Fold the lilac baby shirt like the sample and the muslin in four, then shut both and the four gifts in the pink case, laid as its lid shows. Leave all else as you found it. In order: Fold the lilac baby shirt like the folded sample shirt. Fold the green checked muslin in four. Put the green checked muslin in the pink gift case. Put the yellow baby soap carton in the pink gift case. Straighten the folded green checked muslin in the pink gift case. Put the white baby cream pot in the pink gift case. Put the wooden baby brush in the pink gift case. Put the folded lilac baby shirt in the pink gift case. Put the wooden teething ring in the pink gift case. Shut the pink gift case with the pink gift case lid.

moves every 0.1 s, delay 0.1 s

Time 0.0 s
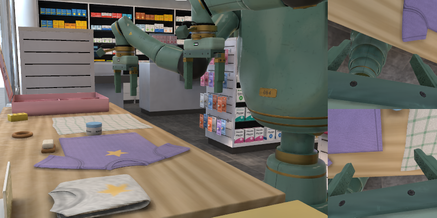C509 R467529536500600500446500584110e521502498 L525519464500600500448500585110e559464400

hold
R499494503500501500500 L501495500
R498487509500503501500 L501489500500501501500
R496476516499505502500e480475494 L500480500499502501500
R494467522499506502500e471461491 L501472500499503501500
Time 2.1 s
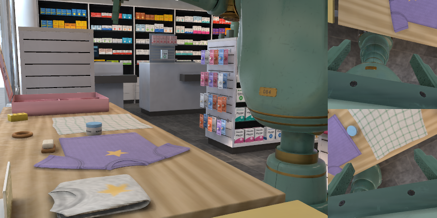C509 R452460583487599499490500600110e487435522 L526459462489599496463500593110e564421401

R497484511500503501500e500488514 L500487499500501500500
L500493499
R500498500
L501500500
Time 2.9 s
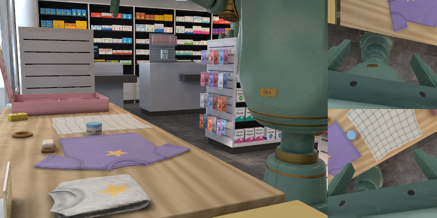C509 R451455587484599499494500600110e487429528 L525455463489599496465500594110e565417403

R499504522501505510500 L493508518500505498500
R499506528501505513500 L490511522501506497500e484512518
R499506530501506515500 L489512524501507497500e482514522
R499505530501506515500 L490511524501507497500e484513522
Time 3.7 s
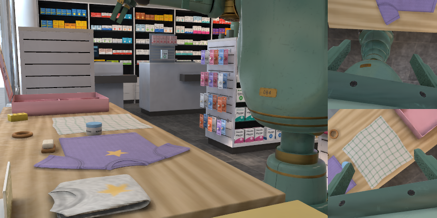C509 R449460610449586506510499599110e483443542 L517464481497600499483500599110e554426420

R500503524501505512500 L492509519500505498500
R500502518500504509500 L494507514500504499500
R500501509500502505500 L497503507
L500501502
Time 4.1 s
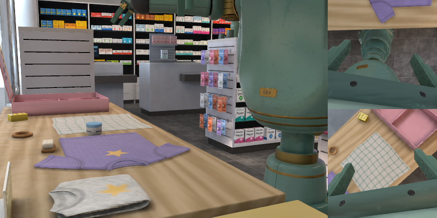C509 R449461618439578510516500599110e482448547 L514467487500600499489501599110e551428426

hold
hold
hold
hold
B500500495
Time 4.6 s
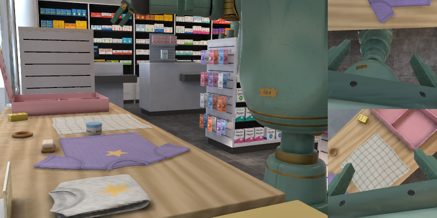C509 R449461618438578510516500599110e482448548 L514467487500600500489500599110e551429427

B500500481
B500500464
B500500453
B500500453
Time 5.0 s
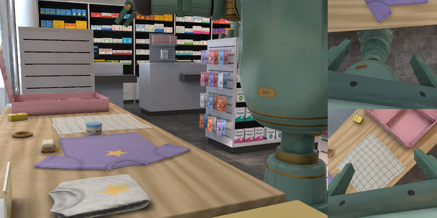C509 R455461626439578513521500598110e485449554 L514467491500600500494500600110e547429430

B500500464
B500500482
hold
hold
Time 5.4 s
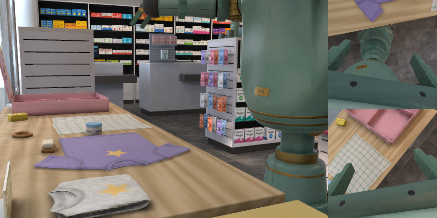C509 R469461641440578519531500595110e491448566 L514467501500600500504500600110e540429436

hold
hold
hold
R500503499e499503500 L500503499e502495499
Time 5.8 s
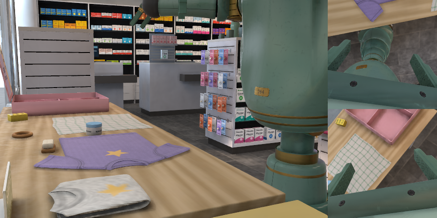C509 R469461641440578519531500595110e491448566 L513467501500600500504500600110e540429436

R500509499e498507499 L500509499e503493498
R500515500e497513499 L500515500e503496498
R499520500e496517499 L500520500e502502498
R500526500e495522498 L500526500e500508497
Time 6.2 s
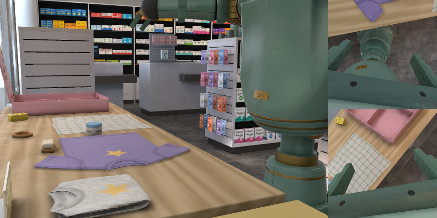C509 R469465640440578519531500595110e491451566 L513471501500600500504500600110e541427435

R500524499e495521498 L499524499e499511498
R500522499e495520499 L500522500e498512498
R500519500500500499500e495517500 L501519500e498513498
R501520500e495517500 L500519500e498514498
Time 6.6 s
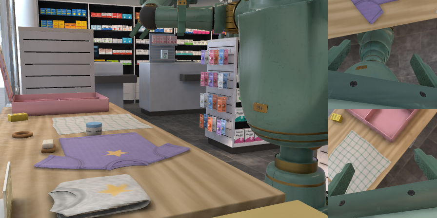C509 R468476640440578519531500595110e488462565 L513483501500600500504500600110e541433434

R501521500e494518500 L500520500500500499500e497515498
R500521500e494519500 L500522500e497515498
R500521500e494519500 L501521500e497515498
R501521500e494519500 L501520500e496516497
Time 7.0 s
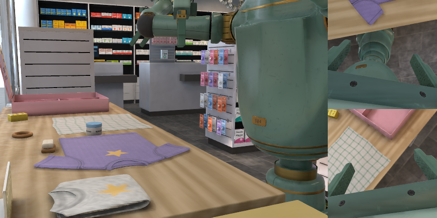C509 R468484640441578519531500595110e486468565 L513491501501600500504500600110e540438434

R501520500e494517500 L501520500e496515498
R501518500e494516500 L500519500e497514498
R501520500e494518500 L501521500e496515498
R501518500e494516500 L501518500e497514498
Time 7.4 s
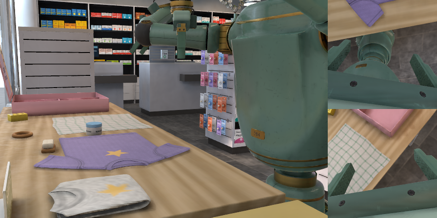C509 R468493640441578519531500595110e484475565 L513499501501600500504500600110e538444433

R501518500e494515501 L501518500e497513498
R502517500500500501500e494514501 L502516501e498512499
R501513500e495511502 L502512501500500501500e499510499
R502506500 L502506501e501504500
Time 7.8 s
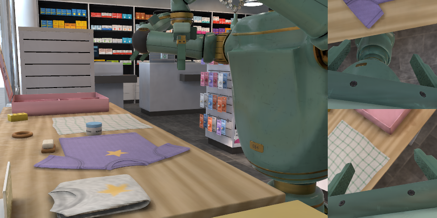C509 R469501640440578519531500595110e481483566 L513508501500600500504500600110e537451433

Le502499500
hold
hold
hold
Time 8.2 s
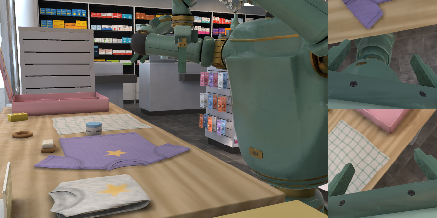C509 R469502641440578519531500595110e481483566 L514508501500600500504500600110e538450433

L499501498500500500493
L498505494500498501500
L496512488500495501478
L492520480500492502500
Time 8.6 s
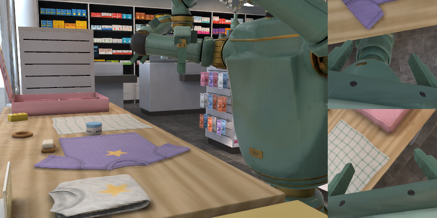C509 R469502641440578519531500595110e481483566 L513510500499600500502500600090e537451431

R500500500 L489525474500490502486
L488527471499489503500
L488527471499488503486
L488527471499488503500
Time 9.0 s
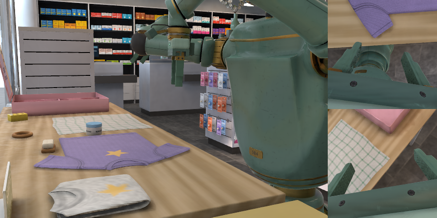C509 R469502640440578519531500595110e481483566 L508521489496600499487501599062e536454422

L488527471500489502485
L488527471500489502500
L488527472500489503493
L490522477499491503500
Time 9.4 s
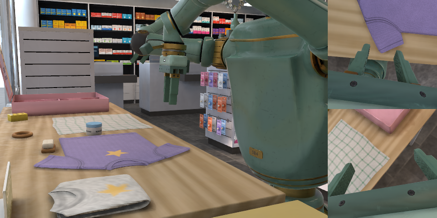C509 R469502641440578519531500595110e481483566 L503532477493600497471500596038e535459413

L494515484499493502500
L497508492
hold
hold
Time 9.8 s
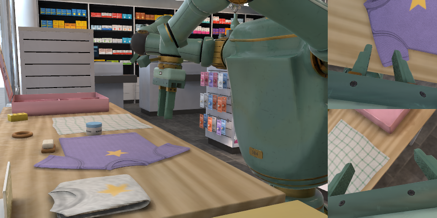C509 R469502641440578519531500595110e481483566 L500538471491600496463500593038e535461411

L501499500
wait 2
R501501499500499498500
R501502498501497495500
R501504496503495493500
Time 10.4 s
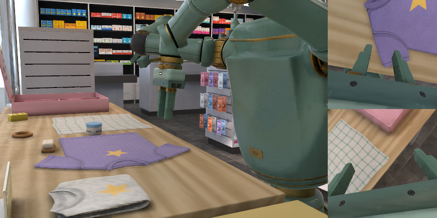C509 R469502640441579519530500595110e481483566 L500538471491599496463500593038e535461411

R501505495503494490500e498506496
R502506494504493487500e498507496
R502507494505491485500e498507495
R503507493505490482500e498506494
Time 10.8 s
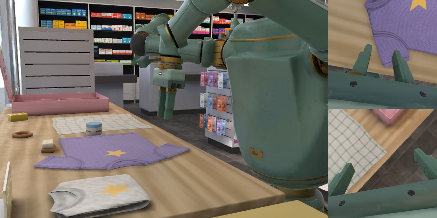C509 R469505638453586518520490597110e480485564 L500538471491599496463500593038e535461411

R505507492505488479500e497508491
R507507491506487477500e497509491
R508506491506485474500e497511490
R510503491506484471500e497511489
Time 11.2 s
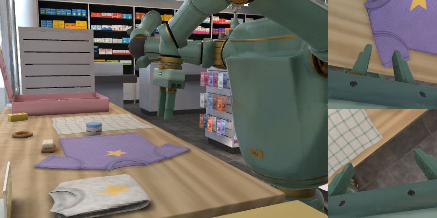C509 R471508635478596520498479598110e479489560 L500538471491599496463500593038e535461411

R511500490506483468500e497512488
R512496490506482466500e498514487
R512491489506481463500e498516487
R511486489505482461500e499518486
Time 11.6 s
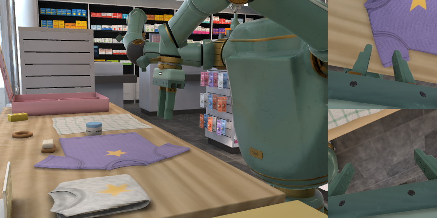C509 R476508631518594528463480591110e478495555 L500538471491599496463500593038e535461411

R508481487505482457500e499518485
R505474485505483455500e500519485
R500468481504484452500e501522484
R493463477504486450500e502522484
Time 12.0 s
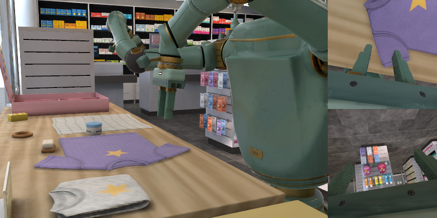C509 R478500626556571543437502578110e477501550 L500538471491599496463500593038e535461411

R484458470504488447500e503524483
R474456461506492445500e505525483
R464458451508496444500e506526484
R455461439512500446500e508526484
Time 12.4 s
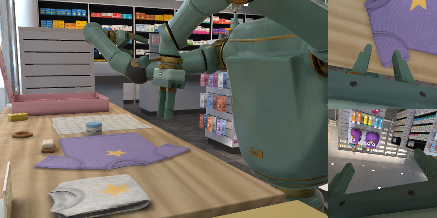C509 R472484613580513558443545569110e479510543 L500538471491599496463500593038e535461411

R449466425519502450500
R447471408531502459500
R452476390546496472500e510522485
R463482374559484486500e509517485
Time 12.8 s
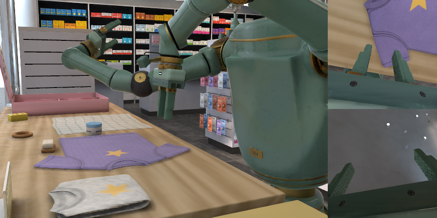C509 R452470582566443549481551584110e482521536 L500538471491599496463500593038e535461411

R476493357569471493500e509514486
R489506346572465493500e508514488
R499515351565473491500
R505515367551489492500e506508493
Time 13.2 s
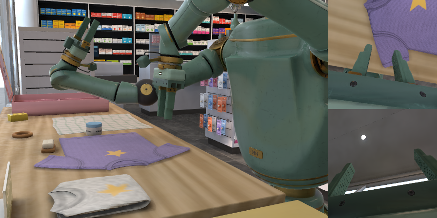C509 R441468516546412489447463576110e487528528 L500538471491599496463500593038e535461411

R508514381539502495500e504506495
R511518390532509498500e504506497
R515526395530511499500e504508498
R519536399528511500500e505508498
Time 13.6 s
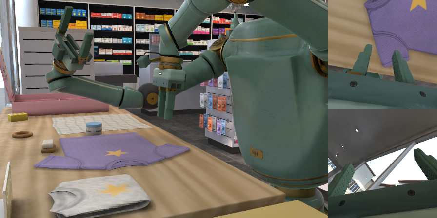C509 R445475467540428444445432549110e489530525 L500538471491599496463500593038e535461411

R521544408525513501500e505509499
R514541425519518504500e504509502
R497524452510526508500e502506507
R476503478501534512500e499503511
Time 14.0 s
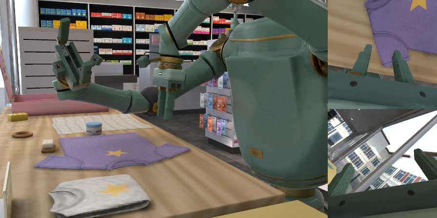C509 R452492431527450417458417536110e490533525 L500538471491599496463500593038e535461411

R460488499497540515500e497501514
R452484511498543516500e496500516
R449486517502543515500e496499516
R452492520506541512500e497499515
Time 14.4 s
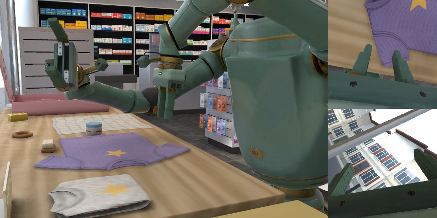C509 R435489430489450414503413550110e489533531 L500538471491599496463500593038e535461411

R455499522511539510500e497500514
R459506523516536507500e497499514
R464512521519532504500e497497512
R469518516521527499500e496494508
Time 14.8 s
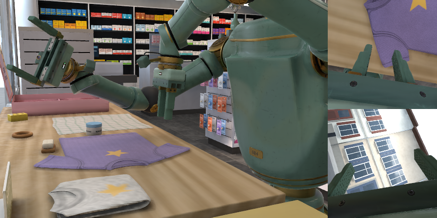C509 R417491438450462422536409521110e488532536 L500538471491599496463500593038e535461411

R476526506523520492500e494491502
R482532498523514486500e493486497
R491537491523508483500e492482493
R500537488523504482500e492480491
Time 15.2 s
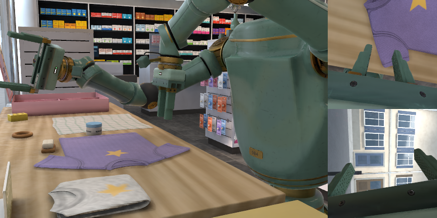C509 R408502440430489430529406486110e486529536 L500538471491599496463500593038e535461411

R507538489523501481500e492480490
R513538492524499482500
R518536495525496484500
R522533499525494485500
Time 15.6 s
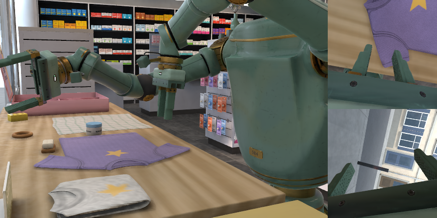C509 R411520436432535436504414449110e482520532 L500538471491599496463500593038e535461411

R525530502525493485500
R527526505525491487500e496481492
R528522508524490488500e496480493
R528518511523489489500e497482493
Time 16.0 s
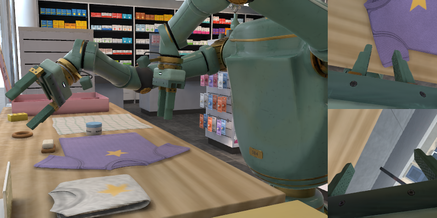C509 R420531436446564446497434425110e481514529 L500538471491599496463500593038e535461411

R528515512522488489500e498483493
R526511513520487490500e498484493
R524507514518488491500e499485494
R522504515517488492500e499486494
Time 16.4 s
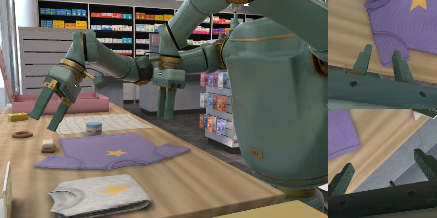C509 R431538442464585463504461408110e480508527 L500538471491599496463500593038e535461411

R520502514515488492500e499487494
R518500513514489493500e500489494
R516499513512490494500e500490495 L500499500
R515498512511490495500e500490496
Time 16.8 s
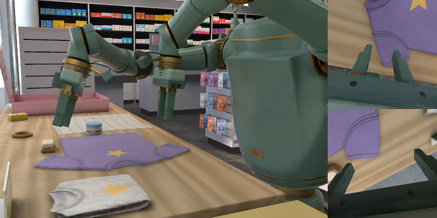C509 R439540448478595478517482403110e480502525 L500538471491599496463500593038e535461411

R512497511509491495500
R510497509508492496500
R508497508507493496500
R507497507506494497500
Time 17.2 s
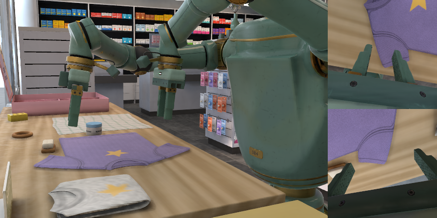C509 R444539453486599490530494405110e480499524 L500538471491599496463500593038e535461411

R506497506504495498500
R504498504503496498500
R502498503
R502499501
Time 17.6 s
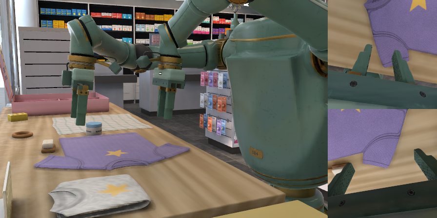C509 R446538455490599495537499407110e480498523 L500538471491599496463500593038e535461411

hold
hold
R500500500500500500488 L501501500
R501505498 L500506500
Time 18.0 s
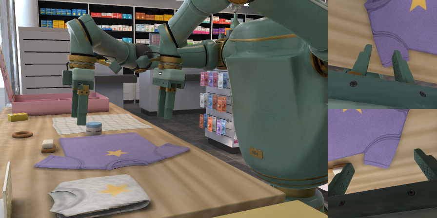C509 R446538455491600496537500407110e480497523 L500538471491599496463500593038e535461411

R501512496501499500464 L499512501501499499500
R502521494501499499500 L499520501
R502526492501499498476 L498526501500499499500
R502528491 L498529501500499499500
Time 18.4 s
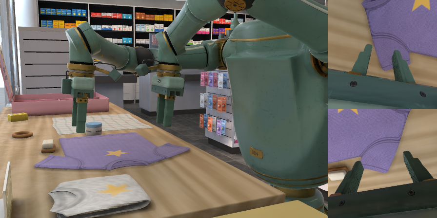C509 R447545453492600497538500408060e481500521 L500545471492600497462500593038e534464411

R501528492501499499489 L498529501501499499500
R501529493 L499529501501499499500
R501529494 L499528501501499499500
R500524497500500500500 L499523500
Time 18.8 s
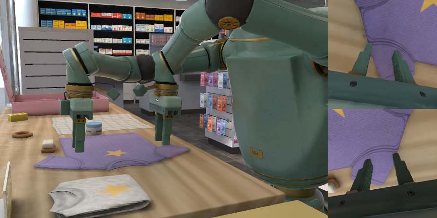C509 R447557450494600498539501408038e483506516 L499557472494600497461500592038e530472412

R499517500 L499517500
R500510500 L500511500
R500507500 L500506500
R501505500 L500504500
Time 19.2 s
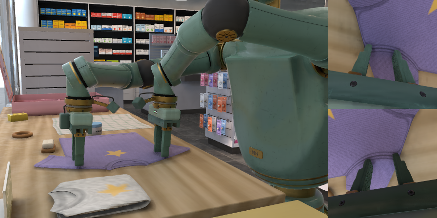C509 R447564449494600498539500408038e485510515 L498564472494600498460500592038e529478413

R501503500 L500503500
L501502500
R500501500
hold
hold
